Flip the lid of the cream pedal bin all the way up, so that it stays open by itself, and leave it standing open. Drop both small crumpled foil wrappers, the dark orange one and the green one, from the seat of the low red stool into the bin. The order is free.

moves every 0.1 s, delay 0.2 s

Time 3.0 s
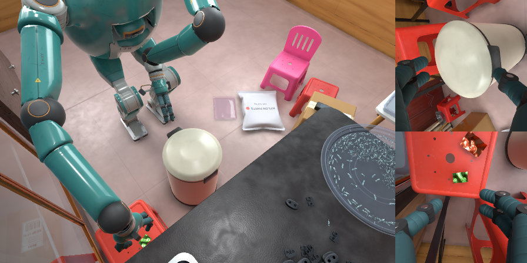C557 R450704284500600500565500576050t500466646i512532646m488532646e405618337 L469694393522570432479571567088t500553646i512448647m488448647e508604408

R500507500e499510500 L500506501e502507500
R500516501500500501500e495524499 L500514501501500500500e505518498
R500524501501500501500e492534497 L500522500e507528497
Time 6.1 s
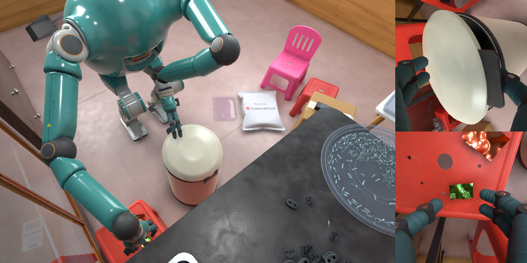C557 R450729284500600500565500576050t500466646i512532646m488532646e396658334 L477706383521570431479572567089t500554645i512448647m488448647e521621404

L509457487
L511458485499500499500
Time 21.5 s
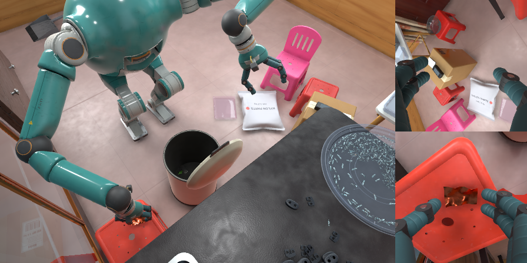C557 R442732303500600500598500519053t500465646i512534647m488535647e376659337 L558647392556579474418557498088t500553646i512448647m488448647e567597469

R500505500i500501500
R500505500
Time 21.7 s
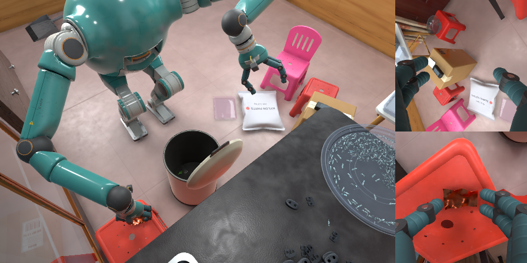C557 R442733304500600500598500519048t500467645i512532646m488532646e377659338 L558647392556579474418557498088t500553646i512448647m488448647e567597469

R500505500
R500505500
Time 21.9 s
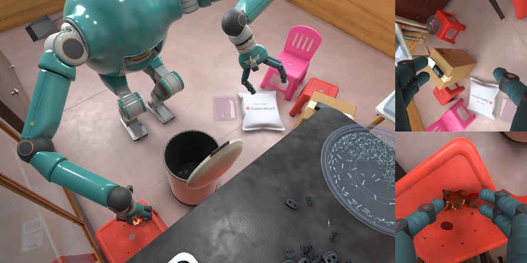C557 R442734304501600500598499519048t500467645i512532646m488533646e377660338 L558647392556579474418557498088t500553646i512448647m488448647e567597469

R500506500
R500506499
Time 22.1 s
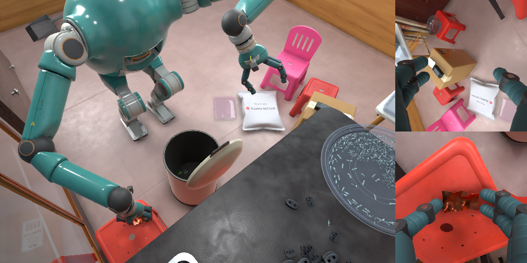C557 R442735304500600500598500519050t500466645i512533646m488533646e377661338 L558647392556579474418557498088t500553646i512448647m488448647e567597469

R500500500
Rt500499501
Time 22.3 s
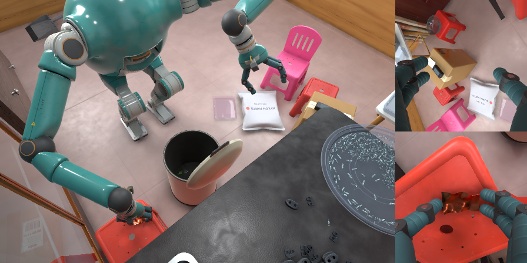C557 R442736304500600500598500519050t500466645i512533646m488533646e377661338 L558647392556579474418557498088t500553646i512448647m488448647e567597469

hold
hold
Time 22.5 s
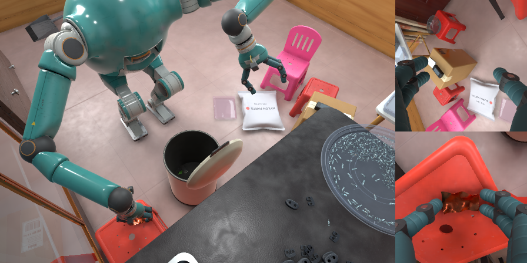C557 R442736304500600500598500519050t500466645i512533646m488533646e377661338 L558647392556579474418557498088t500553646i512448647m488448647e567597469

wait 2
R500501499t500505500i500495500m500495500
R500502499
R500502500t500505500
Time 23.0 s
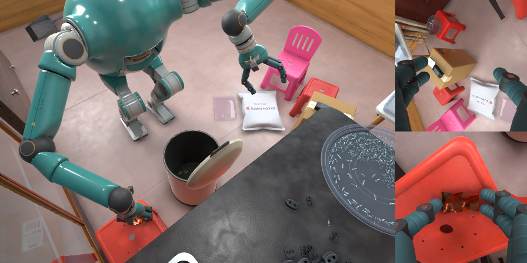C557 R442736304500600500598500519051t500466646i512533646m488533646e377661338 L558647392556579474418557498088t500553646i512448647m488448647e567597469

Rt500505500i500495500m500495500
Rt500505500i500495500m500495500
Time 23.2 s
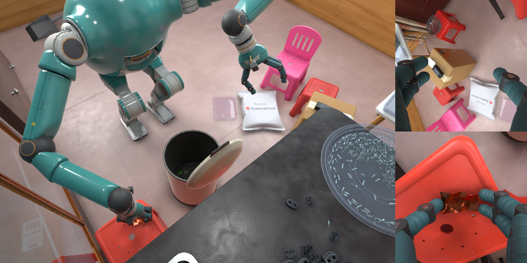C557 R442736303500600500598500519046t500467646i512530646m488531646e377661338 L558647392556579474418557498088t500553646i512448647m488448647e567597469

Rt500505500m500495500
Rt500505500i500495500m500495500
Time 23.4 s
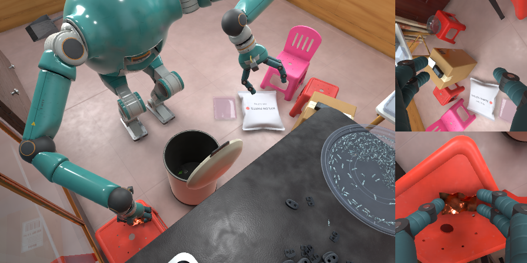C557 R442736303500600500598500519042t500469646i512528646m488529646e377661338 L558647392556579474418557498088t500553646i512448647m488448647e567597469

Rt500506500i500495500m500495500
Rm500495500
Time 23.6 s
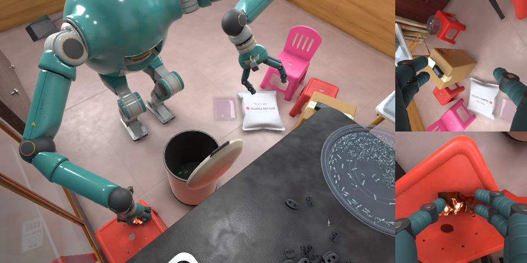C557 R442736303500600500598500519037t500471646i512525646m488525646e377661338 L558647392556579474418557498088t500553646i512448647m488448647e567597469

Rt500506500i500495500m500495500
Rt500506500i500495500m500495500
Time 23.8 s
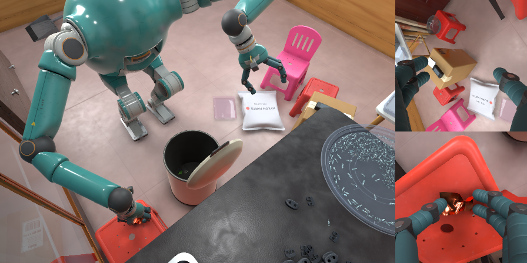C557 R442736303500600500598500519034t500472646i512523646m488523646e377661338 L558647392556579474418557498088t500553646i512448647m488448647e567597469

Rt500506500m500495500
Rt500506500i500495500m500495500
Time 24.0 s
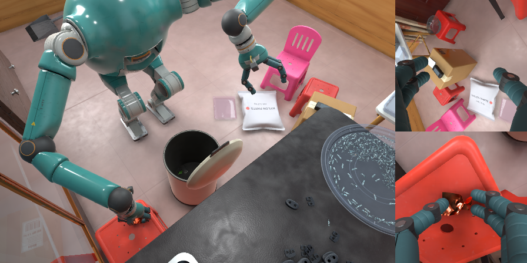C557 R442735303500600500598500519028t500475646i512520646m488520646e377661338 L558647392556579474418557498088t500553646i512448647m488448647e567597469

Rt500506500i500495500m500495500
Rt500506500m500495500
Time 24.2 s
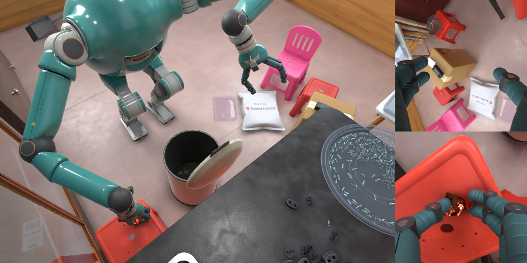C557 R442735303500600500598500519022t500478646i512517646m488517646e377661338 L558647392556579474418557498088t500553646i512448647m488448647e567597469

Rt500506500i500495500m500495500
Rt500506500i500495500m500495500
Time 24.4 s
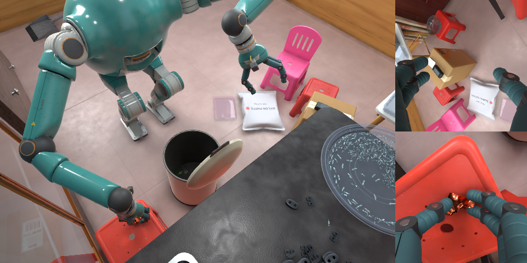C557 R442735303500600500598500519017t500481646i512515647m488514647e377661338 L558647392556579474418557498088t500553646i512448647m488448647e567597469

Rt500506499i500495500m500495500
Rt500507499i500495500m500494500
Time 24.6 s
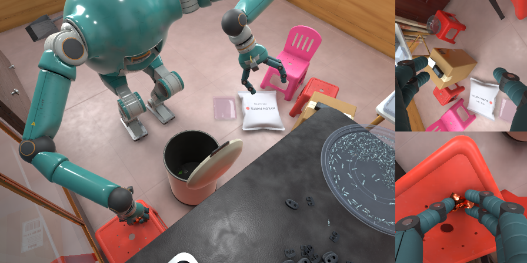C557 R442735303500600500598500519012t500483646i512513647m488512647e377661338 L558647392556579474418557498088t500553646i512448647m488448647e567597469

Rt500506500i500495500m500494500
Rt500505500i500495500m500494500
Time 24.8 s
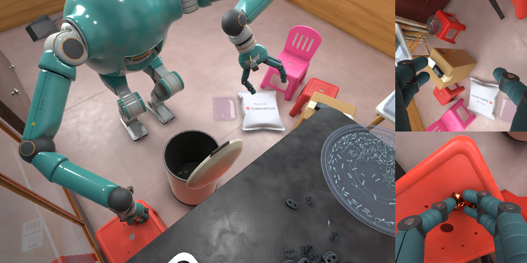C557 R442735303500600500598500519007t500486646i512510647m488510647e377661338 L558647392556579474418557498088t500553646i512448647m488448647e567597469

Rt500506499i500494499m500493499
Rt500508499i500493499m500493499
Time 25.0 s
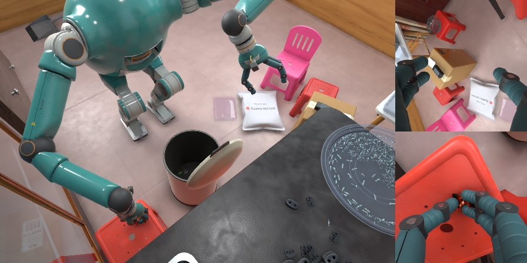C557 R442735303500600500598500519003t500488646i512508647m488508647e377661338 L558647392556579474418557498088t500553646i512448647m488448647e567597469

Rt500505498i500497499m500495498
Rt500510496i500494497m500492496
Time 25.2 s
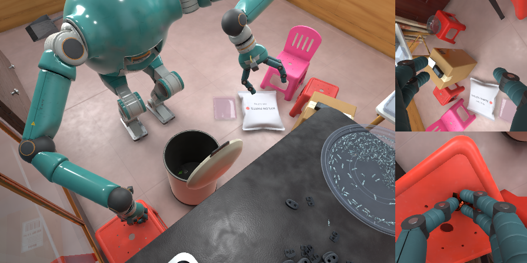C557 R442735303500600500598500519001t500488647i512506647m488506648e377661338 L558647392556579474418557498088t500553646i512448647m488448647e567597469

R500503501t500513494i500491496m500488495
R500497501t500514494i500491496m500488495
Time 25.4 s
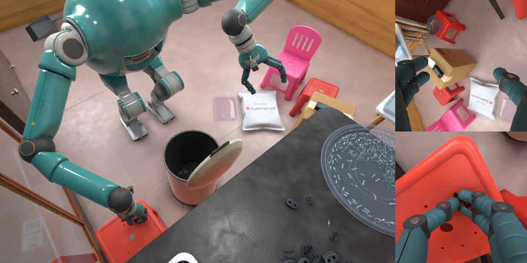C557 R442735303500600500598500519000t500490647i512504647m488505648e377661338 L558647392556579474418557498088t500553646i512448647m488448647e567597469

R500490501
R500479499
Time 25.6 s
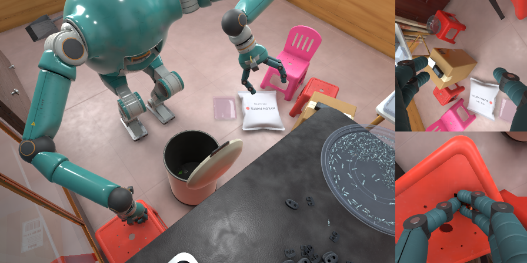C557 R442735304500600500598500519000t500492646i512503646m488504647e377661338 L558647392556579474418557498088t500553646i512448647m488448647e567597469

R500472499
R500475500
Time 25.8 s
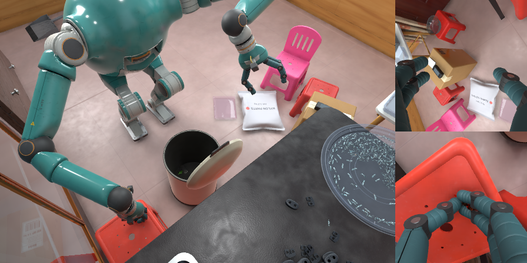C557 R442734304500600500598500519000t500492646i512502646m488503647e377660338 L558648392556579474418557498088t500553646i512448647m488448647e567597469

R499483500
R500492501
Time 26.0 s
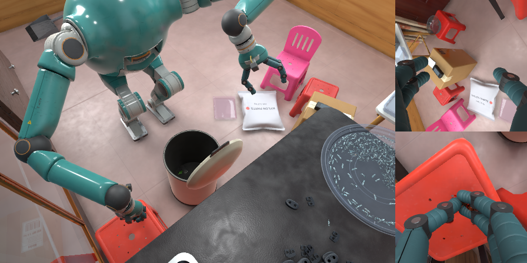C557 R442728304501600500598499519000t500492646i512503646m488503647e376657337 L558647392556579474418557498088t500553646i512448647m488448647e567597469

hold
hold
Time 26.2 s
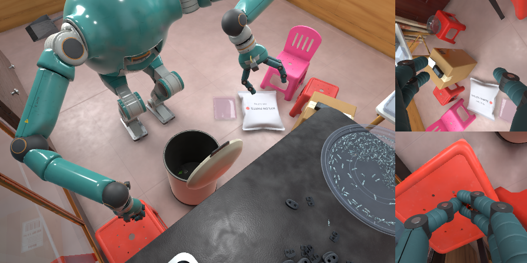C557 R442724304501600500598499519000t500492646i512503646m488503647e375656336 L558647392556579474418557498088t500553646i512448647m488448647e567597469

hold
R503499504
